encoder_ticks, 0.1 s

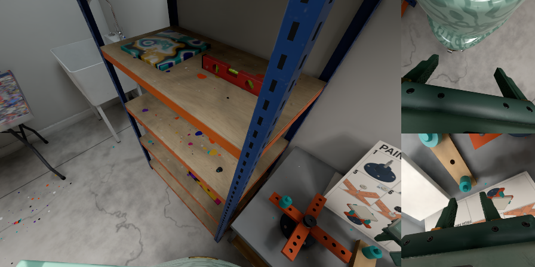R joints -42 42 32 121 71 -100 90, 204 -518 931, 10 -18 -98, 85 53 -1, 45. L joints 14 16 -131 29 -129 -9 -28, 43 249 544, -9 -24 -97, -95 33 1, 110. Torso joints 457. Base. Camera 109 4 1492, 66 3 -75, 5 -100 0
1570,2521,2408,3424,2855,911,3072,45,2207,2232,562,2373,586,1942,1733,110,457,0,0,2048

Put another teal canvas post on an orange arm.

1593,2492,2365,3367,2782,977,3015,45,2207,2231,562,2373,586,1942,1734,110,457,0,0,2048
